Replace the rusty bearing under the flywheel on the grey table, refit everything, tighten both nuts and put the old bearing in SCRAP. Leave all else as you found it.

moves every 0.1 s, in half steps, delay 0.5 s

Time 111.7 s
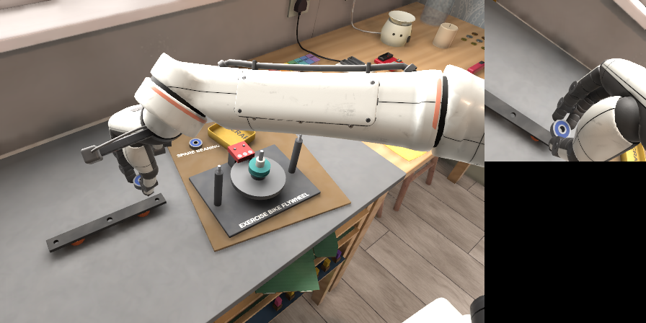C544 R457630362501600500442501582021t521543676i534586678m508586678r486560579l469560572e579553307

R484558491
R499544499
R500526500
hold
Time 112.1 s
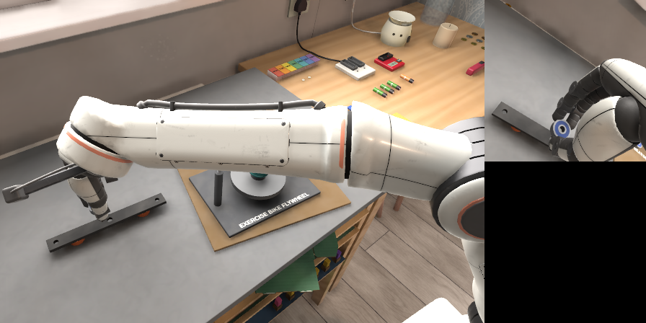C544 R439641355501600500446501584021t521543676i534586678m508586678r486560579l469560572e561563307

hold
hold
Rt501520494i498490497m500490496
R500502497500498500500t500501500i500499500m500499500
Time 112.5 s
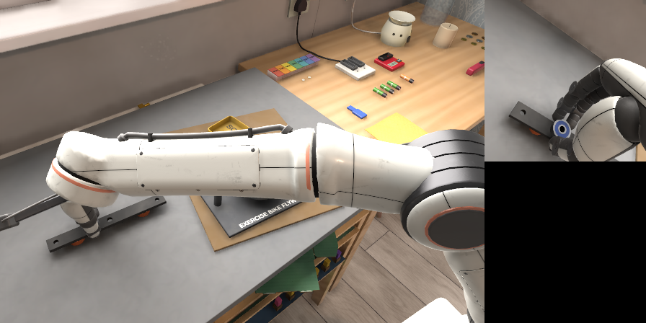C544 R437650354500600500446500584021t521543676i534586678m508586678r486560579l469560572e559566308

Rt500499500i500501500m500501500
R501502499500498500500t500499500i500502500m500502500
Rt500499500i500502500m500502500
R500500497500498500500t500498500i500503500m500503500
R500490497t500496500i500506500m500506500r500500504l501498505
R501476499i499505500m501505500r500498505l500498504
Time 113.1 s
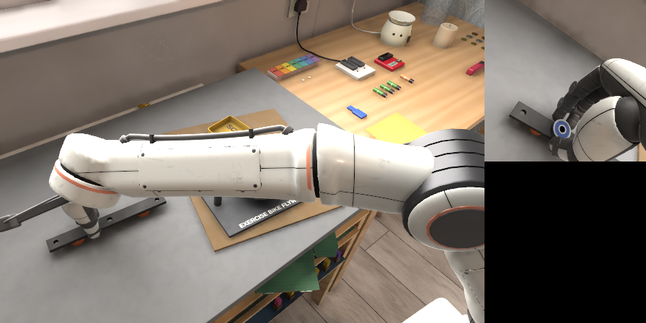C544 R437649354500600500445500584024t521541677i534587678m508587678r486560579l469560572e559565308

R507454501500502500500t500499500r500497510l501497508
R519440503t500501500r500498507l500499505
R542442514r500500505l500500505
R565454524501498499500r500500503l500500502
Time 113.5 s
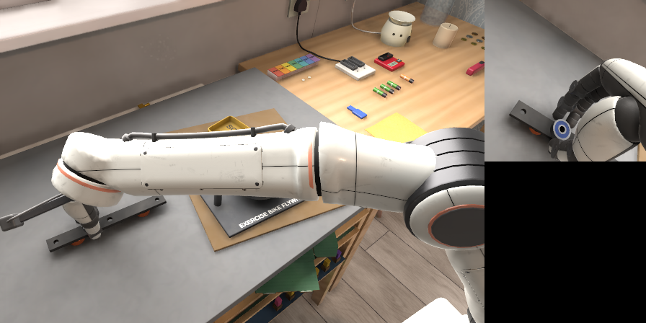C544 R437649354500600500444500583029t521539677i534590678m508590678r486560579l469560572e560565308

R581460530501496499500t500501500r500500503l500500502
R586462533499494499500r500500503l501500502
R588464534499494499500r500500503l501500502
R588464534500494497500
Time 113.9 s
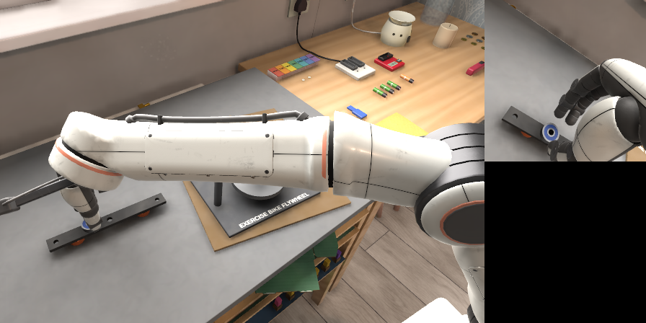C544 R440639355499600500445500583035t521538677i534594678m509594678r486557589l469557580e565561307

R589464533500494497500l500499501
R588464534501496499500l500499501
R589468535501496499500
R591472534500494497500
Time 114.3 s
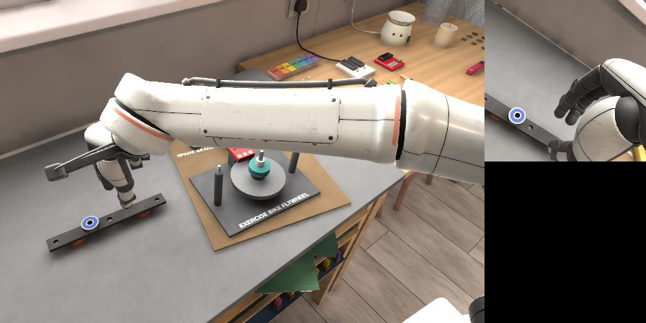C544 R458629363499600500442500581034t521539677i533594678m509594678r486557593l469557583e582552307

R592480535500494497500
R592488535500496497500
R594494537501496499500
R595498535501494499500
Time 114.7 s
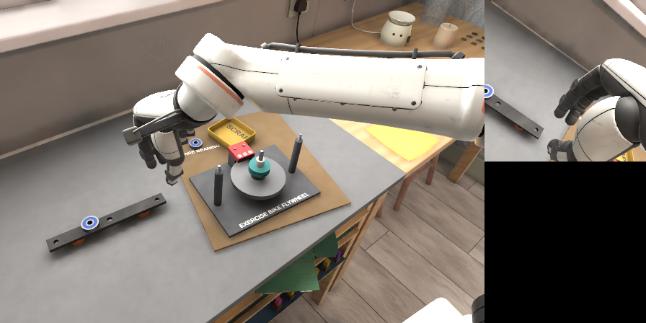C544 R477621371499600500439499579034t521539677i533594678m509594678r486557594l469556584e599547304

R588500531
R578502530500496497500
R555502520
R533502511
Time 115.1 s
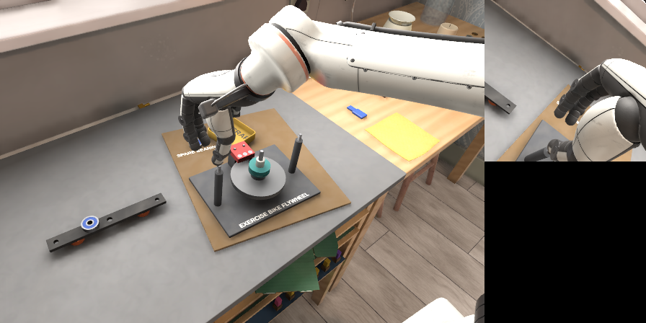C544 R498617379500600500435500576034t521539677i533594678m509594678r486557594l470556584e612545299

R513500504
hold
R498502496
hold
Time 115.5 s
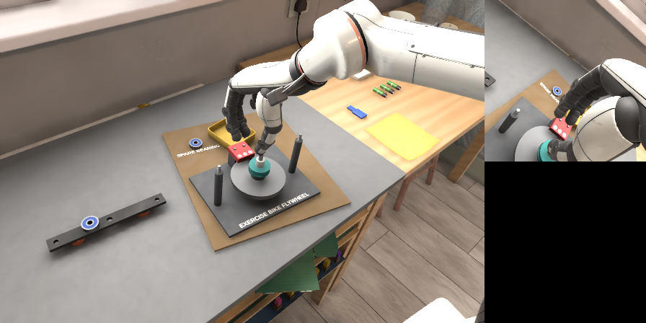C544 R517617387499600500432500574034t521539677i533594678m509594678r486557594l470556584e619546293

R498504496t500503500i500496500m500496500
R498514496t500505499i500497499m500497499r500500499
R498530496t501517496i499492498m500492497r500500496l501500497
R498554496t500503499i500498499m500498499r499500500l501500500
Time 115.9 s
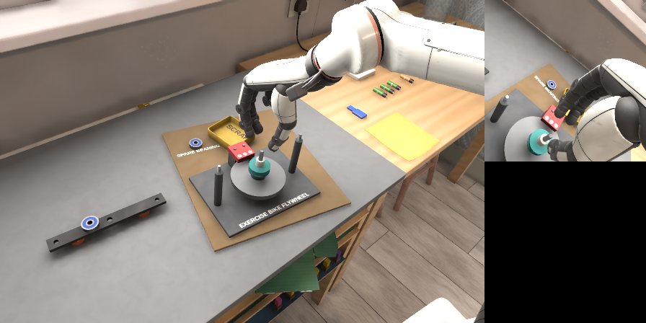C544 R519617388500600500432500574034t521539677i533594678m509594678r486557594l470556584e619546292

R499568499t501511497i499494499m500494498r499500498l501500498
R500560497t499492502i501502501m500502502r500500502l500500502
R498540496t500501500i500500501m500499500r500500499l500500499
R498520496t499492502i501504501m500503501r500500502l500500502
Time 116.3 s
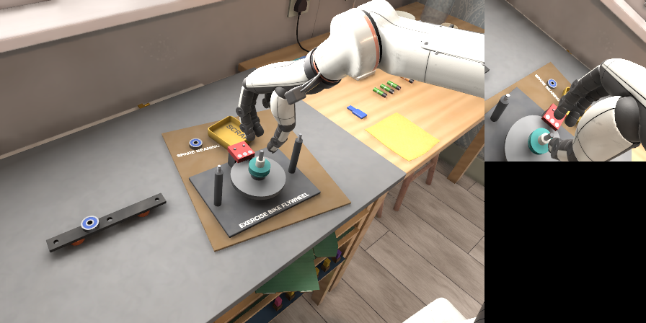C544 R520620388500600500432501574024t521545676i533590677m509590677r486557593l470556584e619546292

Rm500502501r500500501
Rt500495501
Rt500498501
Rt500502500i500498500m500497500
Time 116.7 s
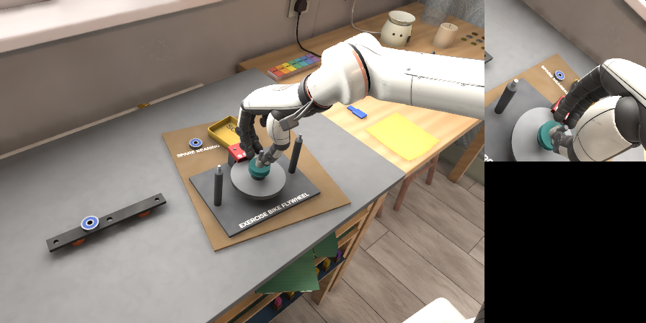C544 R520632388500600500432501574020t521547675i533588678m509588677r486557593l470556584e618545294

R498502496500498500500t500505500i500496500m500495500
Rt500506500i500496500m500494500
Ri500496500m500495500
Rt500504500i500496500m500494500
Rt500499500i500496500m500494500
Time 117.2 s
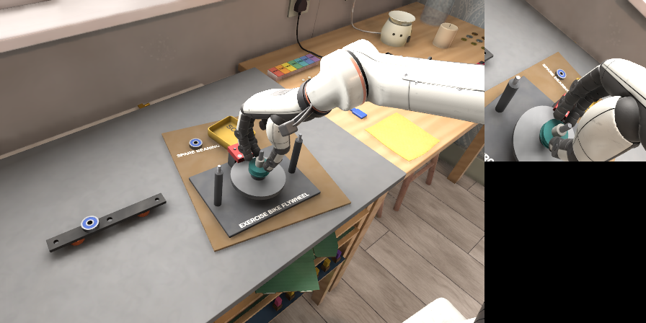C544 R520633388500600500432500574026t521542677i534590678m509590678r486557594l470556585e618545294

Ri500495500m500494500
Ri500495500m500498500
Ri500495500m500500499
Ri500495500
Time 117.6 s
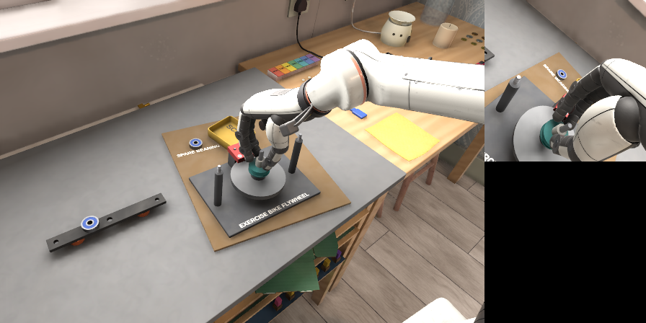C544 R520633388500600500432500573015t521548677i534585678m509583678r486557594l470556585e618545294

Ri500495500
Rt501505499i499499499m500498499
Rt501509498i499498499m500496499r500500497l500500497
Rt501509498r500500496l501500496
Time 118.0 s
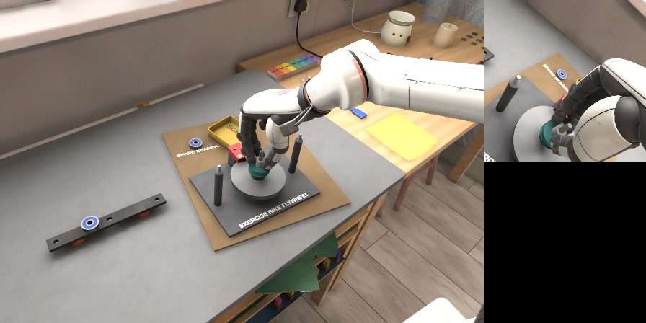C544 R520633388500600500432500573012t521546677i534580678m509578679r486557594l470556585e618545294

Rt501509498i499496499r500500496l501501496
R498498496t501510497i499494498m499495498r500500496l501501496
R498488496r500500496l501501496
R498474496t501511497i499493497m499494497r500501496
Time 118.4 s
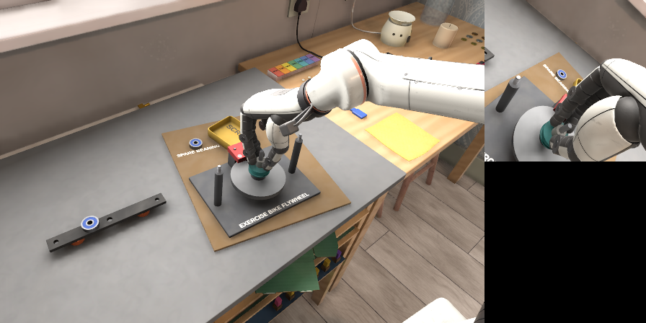C544 R519633388500600500432500573010t521547677i534577678m509579677r486557594l470556585e618545294

R498452496i498494498m500494498r500501496l500501497
R497436494r500501496l500501497
R495434490
R491446483r499501496l500501497
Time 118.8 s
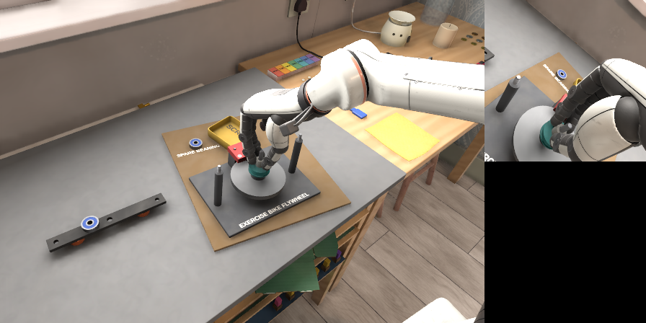C544 R520632388500600500432500573008t521549676i534578678m509578678r486557588l470557580e618545294

R480474466500500500500t500511497
R469502448r499502498l500501498
R457526431t500512497i499493498m500494497r500502499
R449538419t501514496i499492497m500493496r500502499
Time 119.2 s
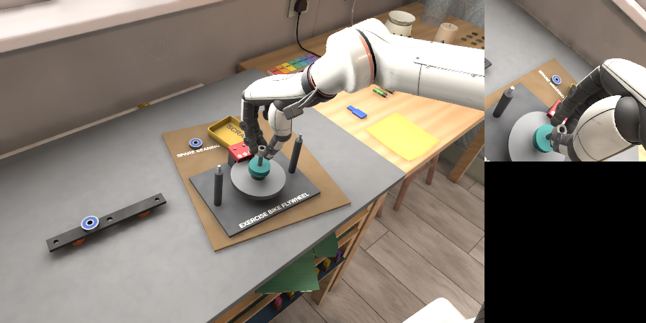C544 R519621388500600500432500573007t521549676i534577678m509577678r486558583l470558575e619546292

R448542415t501515496i498492497m499492496r500502499
R448542412
R448542412
R446544411m500493497
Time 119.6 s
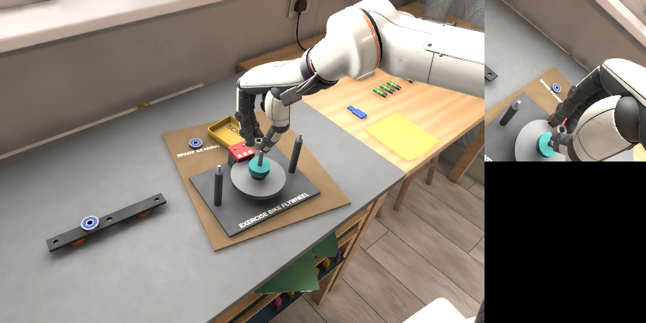C544 R515616380500600500432500573007t521549676i534577678m509577678r486559580l469559573e622546292

R448546415
R449548416
R449552416
R451556417
